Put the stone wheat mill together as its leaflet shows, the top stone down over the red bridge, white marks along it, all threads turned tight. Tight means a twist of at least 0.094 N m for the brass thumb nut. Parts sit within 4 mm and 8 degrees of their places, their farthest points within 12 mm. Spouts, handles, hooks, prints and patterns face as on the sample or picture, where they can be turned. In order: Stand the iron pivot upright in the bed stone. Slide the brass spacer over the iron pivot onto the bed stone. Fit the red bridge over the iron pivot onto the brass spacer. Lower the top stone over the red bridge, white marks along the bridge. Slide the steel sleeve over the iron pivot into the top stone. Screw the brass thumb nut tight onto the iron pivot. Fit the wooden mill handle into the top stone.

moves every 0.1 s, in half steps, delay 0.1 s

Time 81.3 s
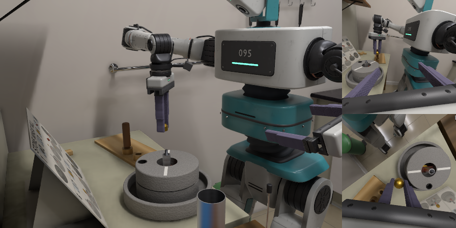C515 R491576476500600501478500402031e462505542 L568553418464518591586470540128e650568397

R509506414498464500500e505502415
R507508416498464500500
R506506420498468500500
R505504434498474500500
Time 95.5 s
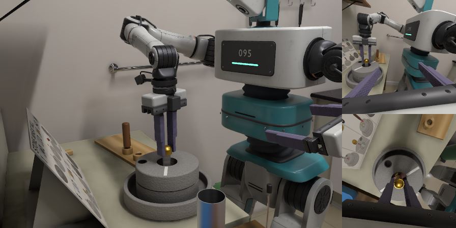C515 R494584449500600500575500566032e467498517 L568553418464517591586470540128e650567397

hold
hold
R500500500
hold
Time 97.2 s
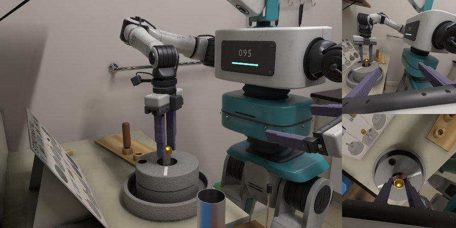C515 R494583449500600500541500591044e467500517 L568553418464517591586470540128e650567397

R500500500500394500500e498508500
R502500500500394500500
R500498500500396500500
R500500500500396500500
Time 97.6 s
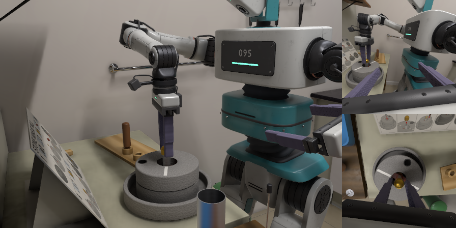C515 R494583449500600500455500589044e466504518 L568553418464517591586470540128e650567397

R500502500500394500500
R500500500500394500500
R500500500500396500500
R500500500500396500500e497508504
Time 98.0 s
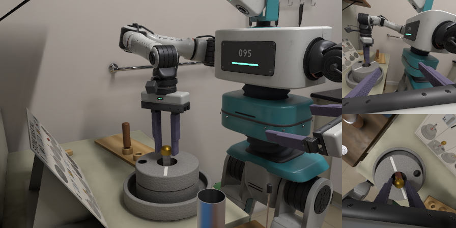C515 R494583449500600500405500531044e465507518 L568553418464517591586470540128e650567397

R500500500500394500500
R500500500500394500500
R500500500500396500500
R500500500500396500500e500502500
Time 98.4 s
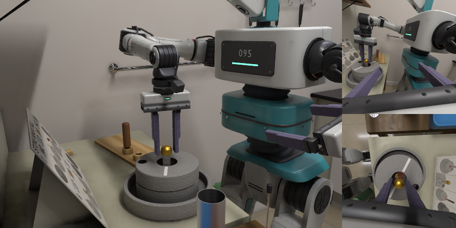C515 R494583449500600500411500454044e464509518 L568553418464517591586470540128e650568397

R500500500500394500500
R500500500500394500500
R500500500500396500500
R500500500500396500500
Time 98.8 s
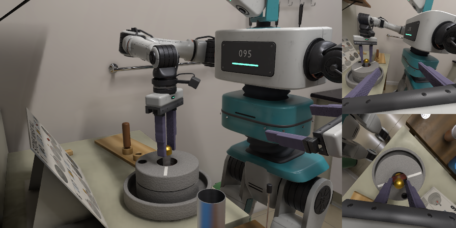C515 R494583449500600500461500408044e464510518 L568553418464517591586470540128e650568397

R500500500500394500500
R500500500502394500500
R500500500502396500500e501502496
R500500500500396500500
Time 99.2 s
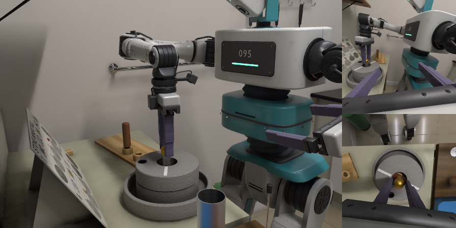C515 R494583449500600500547500412044e464512518 L568553418464517591586470540128e650568397

R500500500500394500500
R500500500500394500500
R500500498500396500500
R500500500500396500500e500500500
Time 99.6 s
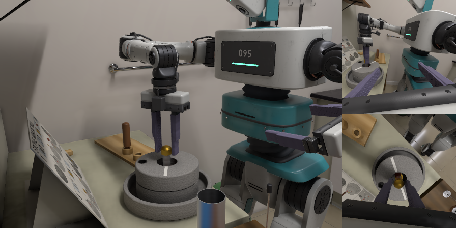C515 R494583449500600500596500471044e464514518 L568553418464517591586470540128e650568397

R500500500500402500500
R500500500500438500500
hold
hold
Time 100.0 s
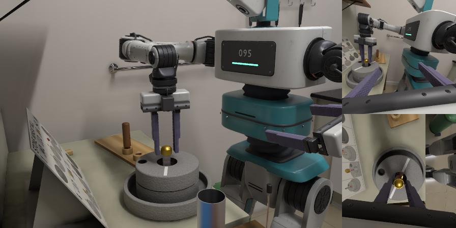C515 R494583449500600500597500526044e464514518 L568553418464517591586470540128e650568397

R500500500500500500496
hold
hold
hold
R500500500500500500496
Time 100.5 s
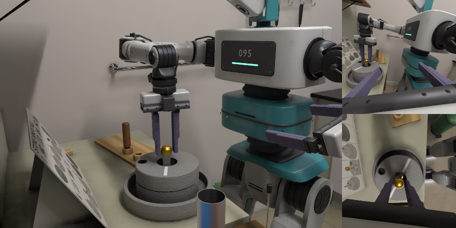C515 R494583449500600500596500527040e464514518 L568553418464517591586470540128e650568397

hold
R500500500500500500496
hold
R500500500500500500496
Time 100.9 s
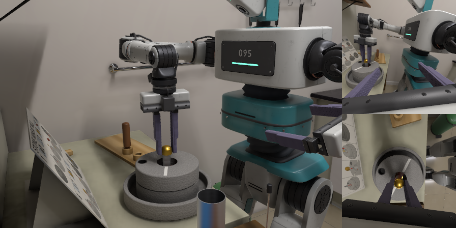C515 R494583449500600500596500527032e464514518 L568553418464517591586470540128e650568397

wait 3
R500500500500546500500
R500500500500592500500
R500500500500606500500
R500500500500608500500
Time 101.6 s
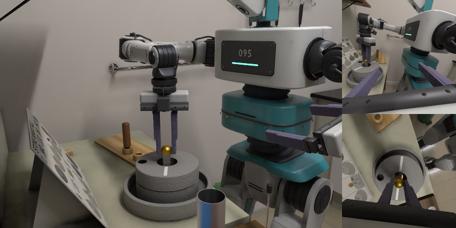C515 R494583449500600500597500475032e464514518 L568553418464517591586470540128e650568397

R502500500500608500500e502486498
R502500500500608500500
R502500500500608498500
R502500500500608498500
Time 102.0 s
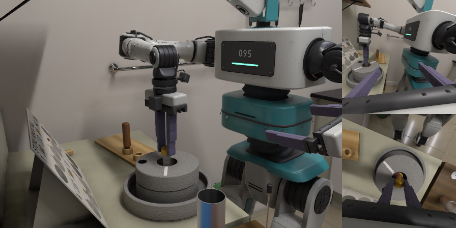C515 R493583449499600500556501417032e464512518 L568553418464517591586470540128e650568397

R502500500498608498500
R502500500498608500500
R502500500500608500500
R500500498500608498500e502486498
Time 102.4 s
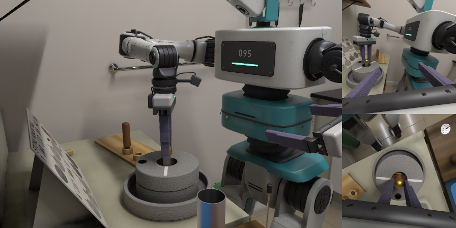C515 R494583449499600500479500402032e464511518 L568553418464517591586470540128e650568397

R500500498498610498500
R502500500498610500500
R502500500500608500500
R500500498500608500500
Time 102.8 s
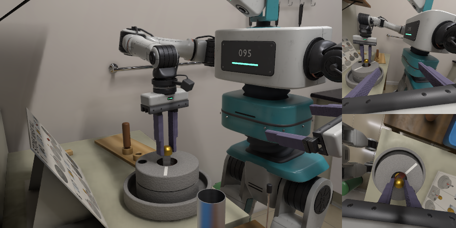C515 R494583449499600500409499458032e465508518 L568553418464517591586470540128e650568397

R500500498500608498500
R500498500498608498500
R502498500498608500500e501486504
R502498500500608500500
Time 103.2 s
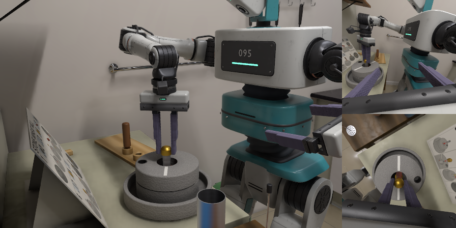C515 R493584449500600500404500527032e465507518 L568553418464517591586470540128e650568397

R502498498500608500500
R500498498498608498500
R500498498498608498500e504484501
R500498498498610500500
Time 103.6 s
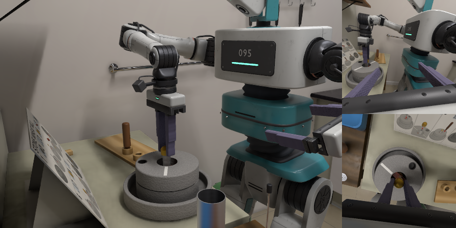C515 R494584449500600500463500593032e466503518 L568553418464517591586470540128e650567397

R502498498500610500500
R500498498498608500500
R500498500498608500500
R500498500498600500500
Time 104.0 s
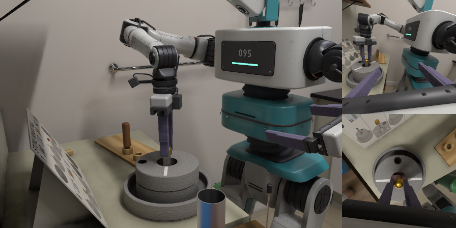C515 R494584449500600500542500591032e467500517 L568553418464517591586470540128e650568397

R500498500500562500500
R500498498500524500500
hold
hold
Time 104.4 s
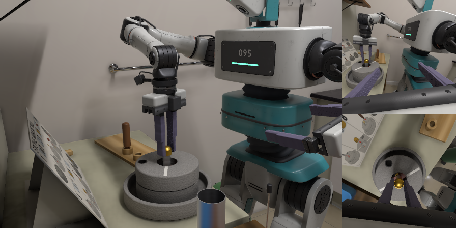C515 R494584449500600500566500575032e467499517 L568553418464517591586470540128e650568397

R500498500500500500517
hold
hold
hold
hold
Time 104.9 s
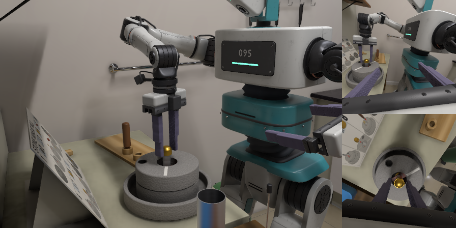C515 R494583449500600500566500575049e467499517 L568553418464517591586470540128e650567397

hold
R500500500500454500500
R500500500500408500500e498508502
R500502500500392500500
R500500500500390500500
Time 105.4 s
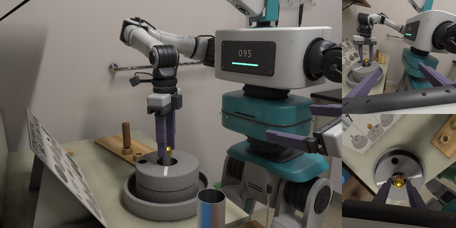C515 R494583449500600500528500596049e467500517 L568553418464517591586470540128e650568397

R500500500500390500500
R500500500500398500500
R500500500500436500500
R500500500500476500500
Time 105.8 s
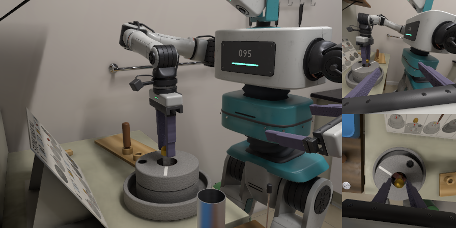C515 R494583449500600500451500587049e465504518 L568553418464517591586470540128e650568397

R500500500
R500500500500502500496
hold
hold
